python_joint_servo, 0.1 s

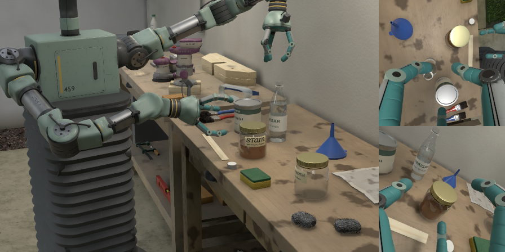R joints 61 -7 -77 92 -157 36 -71, 431 356 147, 21 96 -20, 98 -22 1, 105, tips 0 -61 147, 52 30 147, -52 30 147. L joints -20 111 36 71 -104 121 -123, 423 566 306, 22 -20 -95, 17 -96 24, 80, tips 0 27 147, 23 -13 147, -79 -45 142. Torso joints 284. Camera 1903 -570 664, -84 46 -30, 48 87 -2
right.servo_j([1.071, -0.117, -1.345, 1.614, -2.735, 0.621, -1.248])
right.gripper.move(0.105)
right.move_thumb(0.000, -0.061, 0.147)
right.move_index(0.052, 0.030, 0.147)
right.move_middle(-0.052, 0.030, 0.147)
left.servo_j([-0.340, 1.938, 0.625, 1.240, -1.809, 2.110, -2.152])
left.gripper.move(0.080)
left.move_thumb(0.000, 0.027, 0.147)
left.move_index(0.023, -0.013, 0.147)
left.move_middle(-0.079, -0.045, 0.142)
torso.move(0.284)

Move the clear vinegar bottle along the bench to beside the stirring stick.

right.servo_j([1.036, -0.095, -1.396, 1.656, -2.703, 0.578, -1.270])
right.move_thumb(0.000, -0.061, 0.146)
right.move_index(0.053, 0.031, 0.147)
left.servo_j([-0.232, 1.799, 0.585, 1.149, -1.853, 2.142, -2.038])
left.move_index(0.023, -0.013, 0.146)
left.move_middle(-0.079, -0.046, 0.143)
